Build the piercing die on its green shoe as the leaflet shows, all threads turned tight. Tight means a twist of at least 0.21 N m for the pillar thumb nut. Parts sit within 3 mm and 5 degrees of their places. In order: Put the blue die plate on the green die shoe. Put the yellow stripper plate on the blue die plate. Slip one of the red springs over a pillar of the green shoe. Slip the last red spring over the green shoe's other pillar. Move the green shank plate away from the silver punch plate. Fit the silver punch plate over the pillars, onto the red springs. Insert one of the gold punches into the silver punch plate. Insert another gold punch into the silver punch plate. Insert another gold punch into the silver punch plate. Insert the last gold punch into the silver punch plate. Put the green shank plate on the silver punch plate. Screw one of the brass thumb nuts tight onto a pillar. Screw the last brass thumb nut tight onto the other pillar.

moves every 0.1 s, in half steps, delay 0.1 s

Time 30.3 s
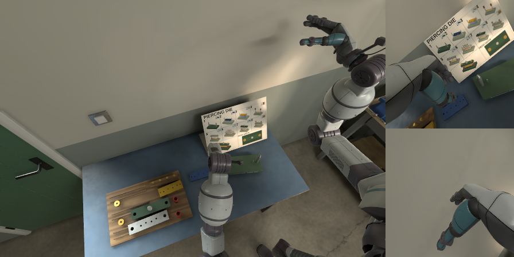C557 R602601429409500541541495591119t521486652i530630654m506630655e660717388 L520743365500600499518499402034t521469654i534415655m509416654e514752247

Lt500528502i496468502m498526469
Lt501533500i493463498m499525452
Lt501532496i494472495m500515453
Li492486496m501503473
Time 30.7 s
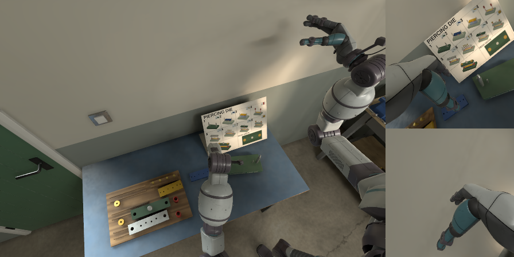C557 R602601429409500541541495591119t521486652i530630654m506630655e660717388 L520743364500600499518499402073t522503655i527375655m507444606e514752247

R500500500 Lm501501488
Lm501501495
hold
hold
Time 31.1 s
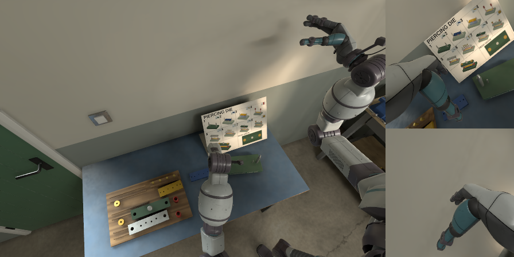C557 R602601429409500541541495591119t521486652i530630654m506630655e660717388 L520743364500600499518499402085t522513652i522371653m509446593e514752247

hold
L490502498500498500500t500492502i500508502
L481512495502496500500t500488502i500512502
L465542490502492500500t500486501i500514501
L456572487502490500500t500487500i500512500
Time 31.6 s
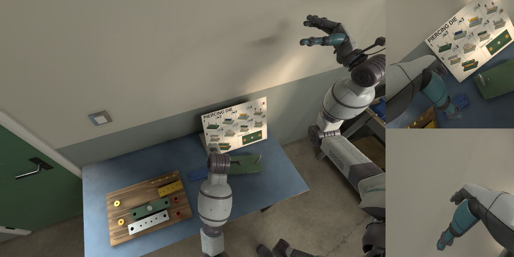C557 R602601429409500541541495591119t521486652i530630654m506630655e660717388 L517745364499600499519500402071t522505653i522381655m509446593e514754244

L450590486502490500500t499490500i499510500
L449592488504490501500t499490500i499510499
L452594486504490501500t500491497i500511493
L456588487504490501500t501489490i502511487
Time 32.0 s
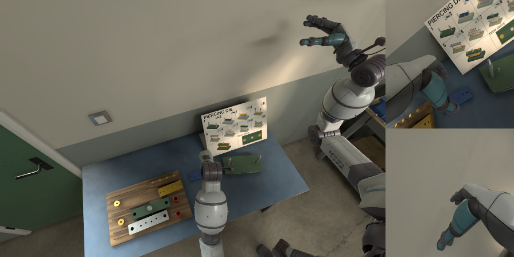C557 R602601429409500541541495591119t521486652i530630654m506630655e660717388 L507763361500600501527501404051t521491653i521395654m509446593e516759233

L469572491t502490486i501505491
L484552496502496500500t500498496i501502493
L494530499t500500498
L498514500t501498497i500501500
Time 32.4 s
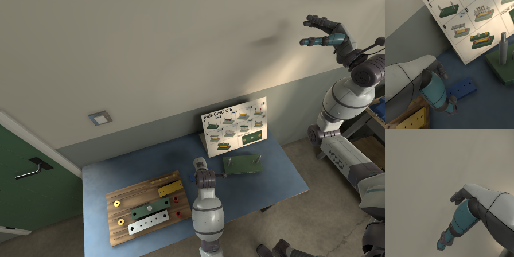C557 R602601429409500541541495591119t521486652i530630654m506630655e660717388 L502776360500600502531502405036t522481644i523404642m509446593e518762228

Lt501494494i500503501m500500499
Lt500500498i500500499m499500500
Lt499500501i500501499
Lt500502500i500499499
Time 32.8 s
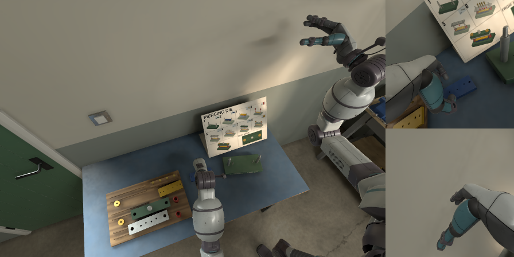C557 R602601429409500541541495591119t521486652i530630654m506630655e660717388 L501777360499600502531502405034t522479641i523405641m508446593e518762227

hold
Lm501500500
L500502500
L500512498
L499524494
L499530494
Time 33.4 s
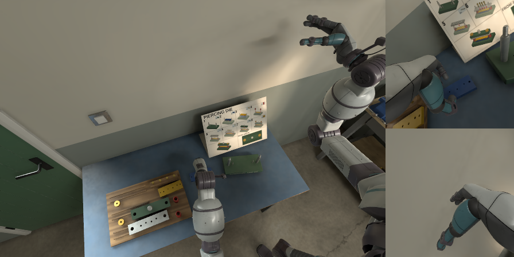C557 R602601429409500541541495591119t521486652i530630654m506630655e660717388 L501779360499600502531502405034t523480640i523405641m509446593e519763226

L500530498502500500500
L502526500
L500522500
L500512500
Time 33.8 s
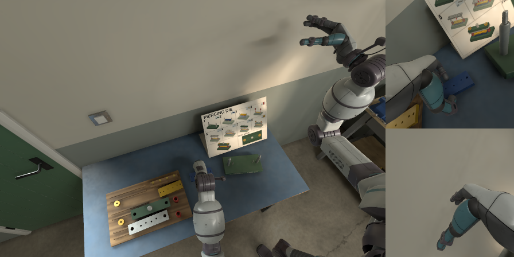C557 R602601429409500541541495591119t521486652i530630654m506630655e660717388 L502784359499600503531503405034t523480640i523405641m509446593e521764224

L500506500t500499497i500501497
L500506500t500498497i500500499
L500508502t501494499i501505499m500500498
L500508500t501487498i502512497m500500496
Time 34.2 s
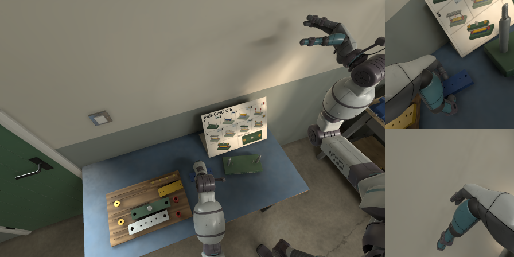C557 R602601429409500541541495591119t521486652i530630654m506630655e660717388 L501786359499600503531503405032t523478637i523405640m509446593e521765224

L500508500t502480496i503520494
Lt502478494i503521492m500500496
Lt502480494m500500496
Lm500500496
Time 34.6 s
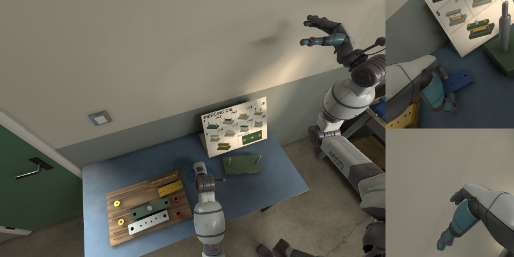C557 R602601429409500541541495591119t521486652i530630654m506630655e660717388 L501786359499600503531503405025t523473636i524410638m509446588e521765224

Lm500500496
Lm500500496
Lm500500496
hold
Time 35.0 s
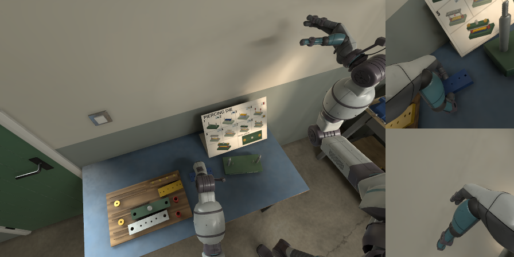C557 R602601429409500541541495591119t521486652i530630654m506630655e660717388 L501787359499600503531503405025t523473636i524410638m509446583e521765224

Lm500499497
L500500500
L500498500
L500496500
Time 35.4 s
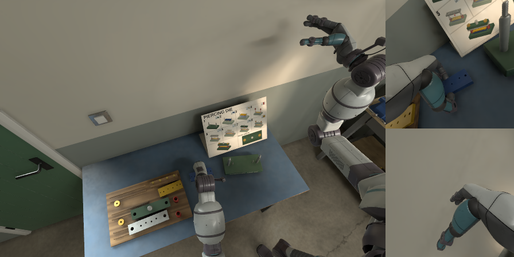C557 R602601429409500541541495591119t521486652i530630654m506630655e660717388 L501787359499600503531503405026t523473636i524410638m509445579e521765224

hold
L500492500
L500486500
L500470500
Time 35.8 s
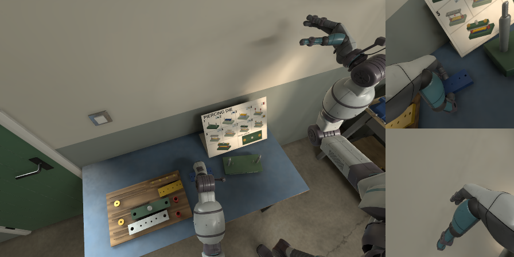C557 R602601429409500541541495591119t521486652i530630654m506630655e660717388 L501786359499600503531503405026t523474636i524410638m509445579e521765224

L500452500
L500440500
L502434500
L502434500
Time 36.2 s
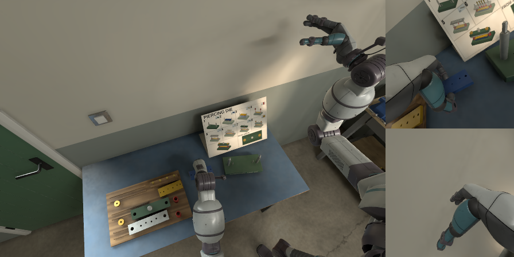C557 R602601429409500541541495591119t521486652i530630654m506630655e660717388 L501776359499600503531503405026t523474636i524410638m509445579e518763227

L504436501
L506440501
L514442503
L523444506500502500500
